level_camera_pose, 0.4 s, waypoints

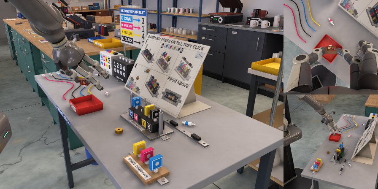R -246 316 961, 23 86 45, 92 -4 -38, 28, tips 0 -27 175, 30 94 176, 0 25 177, -30 94 176. Camera 1332, -1 37 93, 100 2 0
R439579490523586545592496462028t500500500i500500500m500500500r500500500

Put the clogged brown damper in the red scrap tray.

R439587492522586545593496462014t500537482m500445465
